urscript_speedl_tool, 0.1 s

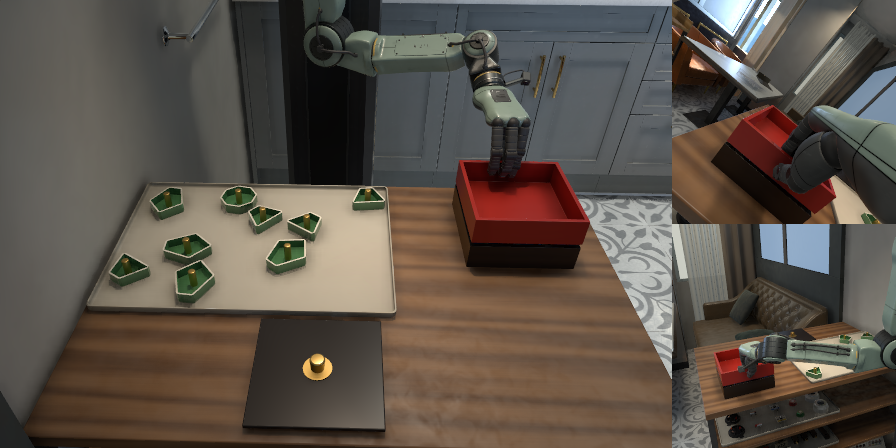R 345 613 959, 3 91 -41, 11 -41 -91, 2, tips 19 42 148, 24 64 150, 5 63 149, -16 61 145. Camera 707, 0 62 79, 100 0 0

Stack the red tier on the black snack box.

speedl(in_tool([-0.004, 0.006, -0.012, 0.00, 0.00, 0.00]), a=5)
rq_move(255)
set_thumb([0.000, 0.000, 0.000])
set_index([0.000, 0.000, 0.000])
set_middle([0.000, 0.000, 0.000])
set_ring([0.000, 0.000, 0.000])
